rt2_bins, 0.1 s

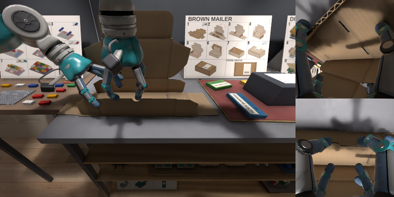R 407 52 97, 11 1 -99, 68 73 8, 60, tips 0 -37 123, 36 0 123, 0 37 123, -37 0 123. L 467 145 56, 2 -60 -80, -6 80 -60, 126, tips 0 69 124, 74 0 122, 0 -73 123, -75 0 122. Base. Head 0 36. Camera 163 0 241, 81 0 -58, 0 -100 0

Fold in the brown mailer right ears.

0 130 117 131 134 128 140 90 128 127 128 128 128 128 128 128 128 128 128 128 128 128 128 128 128 128 0 128 128 128 128 128 128 128 128 128 128 128 128 128 128 128 128 128
